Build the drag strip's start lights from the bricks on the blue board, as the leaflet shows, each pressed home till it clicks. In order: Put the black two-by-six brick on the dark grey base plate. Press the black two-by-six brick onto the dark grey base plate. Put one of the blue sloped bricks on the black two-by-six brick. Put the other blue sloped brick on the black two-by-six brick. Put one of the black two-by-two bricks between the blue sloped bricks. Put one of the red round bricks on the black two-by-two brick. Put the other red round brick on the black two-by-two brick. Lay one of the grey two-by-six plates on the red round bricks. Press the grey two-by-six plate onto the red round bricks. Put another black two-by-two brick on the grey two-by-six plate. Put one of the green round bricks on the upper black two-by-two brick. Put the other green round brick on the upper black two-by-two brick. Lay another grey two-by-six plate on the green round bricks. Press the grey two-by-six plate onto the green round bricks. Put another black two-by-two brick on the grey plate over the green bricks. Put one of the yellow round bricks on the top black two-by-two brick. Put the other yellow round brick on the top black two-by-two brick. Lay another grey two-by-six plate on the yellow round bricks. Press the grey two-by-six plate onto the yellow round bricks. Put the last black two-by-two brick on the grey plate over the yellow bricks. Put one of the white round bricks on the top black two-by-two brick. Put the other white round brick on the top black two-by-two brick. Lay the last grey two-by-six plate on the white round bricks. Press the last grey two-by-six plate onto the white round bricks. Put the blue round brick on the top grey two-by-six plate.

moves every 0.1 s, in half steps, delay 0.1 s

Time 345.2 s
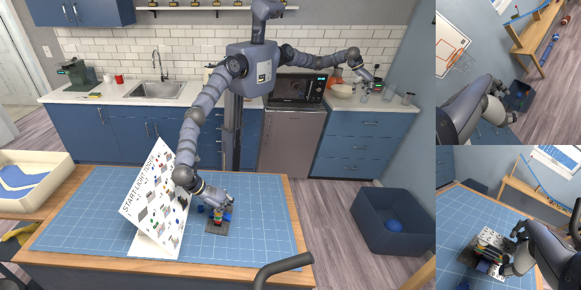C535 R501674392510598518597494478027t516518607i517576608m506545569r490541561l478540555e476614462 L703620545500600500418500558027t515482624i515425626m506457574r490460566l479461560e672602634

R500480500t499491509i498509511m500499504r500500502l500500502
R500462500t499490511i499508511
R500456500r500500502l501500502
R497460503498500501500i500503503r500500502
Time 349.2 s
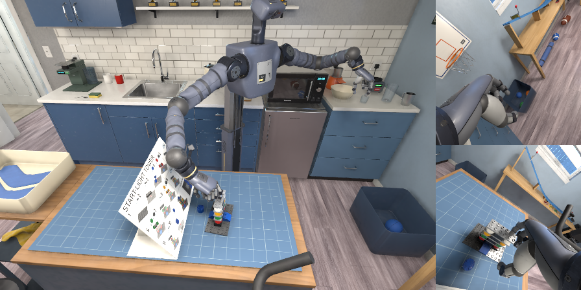C535 R491668396500600500598500478045t513506621i515588622m506544574r490540566l478539560e456607474 L703620545500600500418500558027t515482624i515425626m506457574r490460566l479461560e672602634

R492548499t501500500
R489560499
R490558498
R490552498
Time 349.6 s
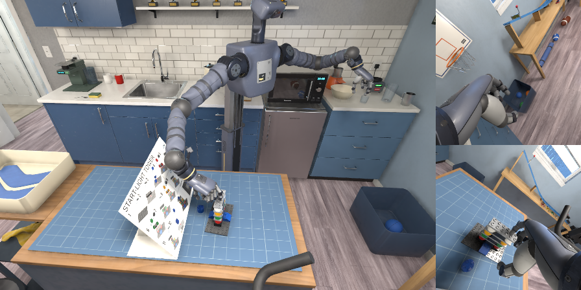C535 R491670396504600497598495479046t514506621i515590620m506544574r490540566l478539560e459611474 L703620547500600499418500558027t515482624i515425626m506457574r490460566l479461560e672601634

R494534499i501498503e493492501
R500514500
R503500500t501500500i501497503
R504488502i500497502
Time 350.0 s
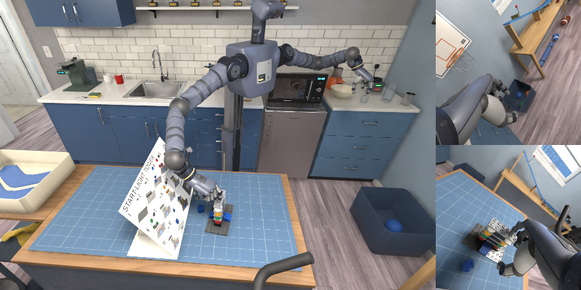C535 R491669396504600499598496479045t515506621i515589622m506544574r490540566l478539560e457609474 L703620546500600500418500558027t515482624i515425626m506457574r490460566l479461560e672602634

R503478503
R500472503
R500480503i500501499
Rt499499500
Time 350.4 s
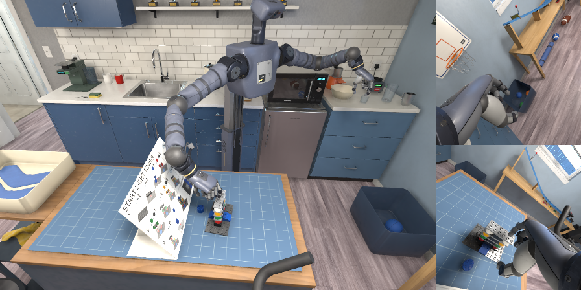C535 R491665396500600500598500478044t515506621i515586624m506544574r490540566l478539560e455605474 L703620545500600500418500558027t515482624i515425626m506457574r490460566l479461560e672602634

hold
hold
hold
R506496523
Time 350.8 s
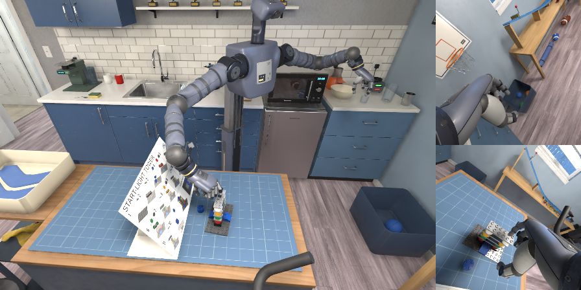C535 R491665396500600500598500478045t515505621i515588623m506544574r490540566l478539560e455605474 L703620545500600500418500558027t515482624i515425626m506457574r490460566l479461560e672602634

R512494547
R514498558
R511504555
R506514533
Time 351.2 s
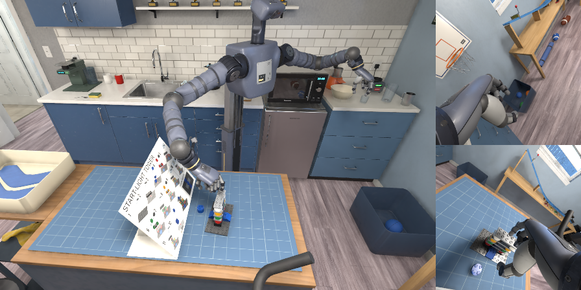C535 R494664405500600500598500478045t515505621i515588623m506544574r490540566l478539560e450604481 L703620545500600500418500558027t515482624i515425626m506457574r490460566l479461560e672602634

R502524509
R499536498e505504496
R495546497
R490544498
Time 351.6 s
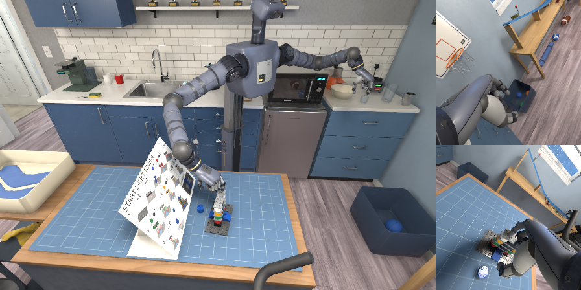C535 R494669408501600500598499478045t514505621i516587622m506544574r490540566l478539560e448607484 L703620545500600500418500558027t515482624i515425626m506457574r490460566l479461560e672602634

R486556501i498502500
R486556498
R489552496t499500500i499501502
R495532497t500501500
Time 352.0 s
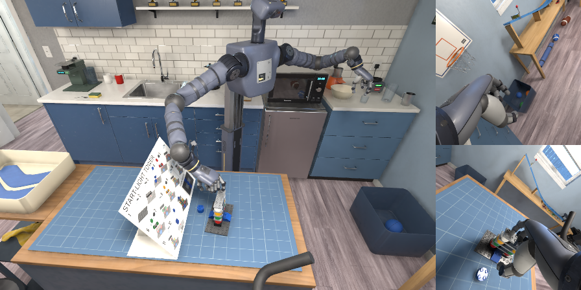C535 R494670408505600497598494479046t514505621i515589619m506544574r490540566l478539560e450609484 L703620547500600499418500558027t515482624i515425626m506457574r490460566l479461560e672601634

R497512500t501500500i499500504
R500498500t501500500
R502488499
R502478499i500501501
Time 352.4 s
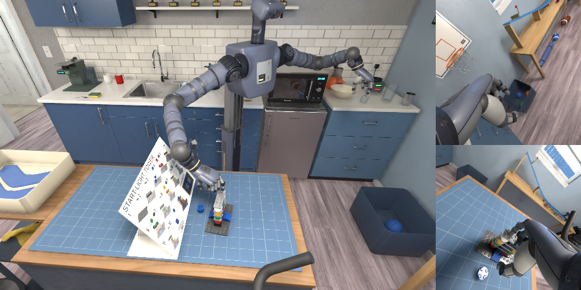C535 R494669408502600500598498479045t515506621i515588623m506544574r490540566l478539560e449608485 L703620545500600500418500558027t515482624i515425626m506457574r490460566l479461560e672602634

R503470500
R501480502i500500499
hold
hold
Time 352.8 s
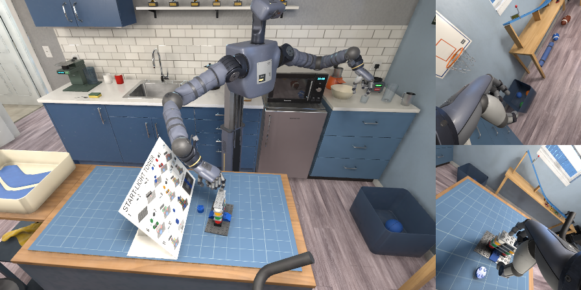C535 R494665408500600500598500478045t515506621i515588623m506544574r490540566l478539560e448606484 L703620546500600500418500558027t515482624i515425626m506457574r490460566l479461560e672602634

R499500498
hold
hold
Rt497500500
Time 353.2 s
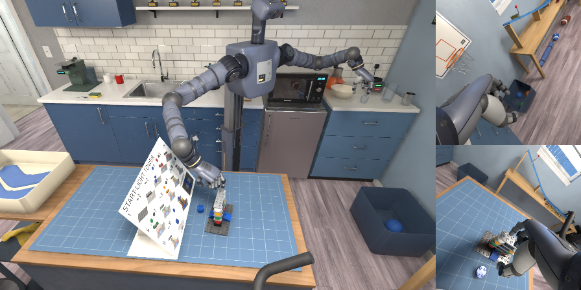C535 R494665408500600500598500478045t515505621i515588622m506544574r490540566l478539560e448605484 L703620545500600500418500558027t515482624i515425626m506457574r490460566l479461560e672602634

Rt499498501i500502501
Rt500494502i500508502
Rt502488502i501512502
Rt502486501i501510501
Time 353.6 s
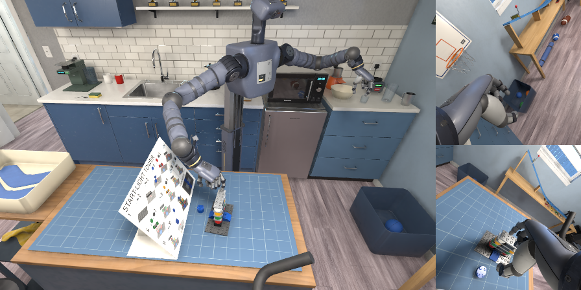C535 R494665408500600500598500478052t514502623i514594624m506544574r490540566l478539560e448605484 L703620545500600500418500558027t515482624i515425626m506457574r490460566l479461560e672602634

Rt502489500i501509499
Rt500494499i500505499
hold
Rt499499500
